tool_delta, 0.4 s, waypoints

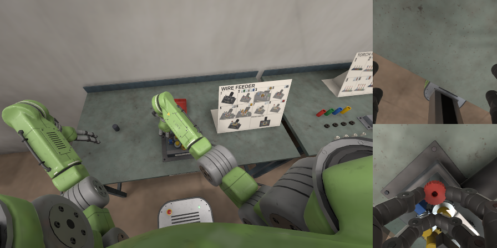R -89 704 380, 0 100 0, 53 0 85, 19, tips 18 -17 146, 18 18 146, -18 4 145, -18 -4 145. L -472 609 253, 0 100 0, 80 0 61, 126, tips 18 74 147, 18 -74 147, -18 -74 147, -18 74 147. Base. Head -8 58. Camera 830, 0 85 53, 100 0 0

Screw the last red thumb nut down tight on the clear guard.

R502497498500500525485t500534480i500453467m500458464r500542464 L500500500500500500500 B500500500 E499499
